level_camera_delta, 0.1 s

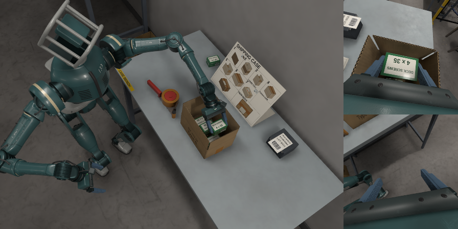R -293 1258 430, 56 82 13, 22 0 -97, 104. L 270 1246 705, 34 74 -58, -87 2 -48, 80. Base. Camera 1443, 2 85 53, 100 -2 0

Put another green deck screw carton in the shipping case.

R500500500 L500542500500500500490 B500500500
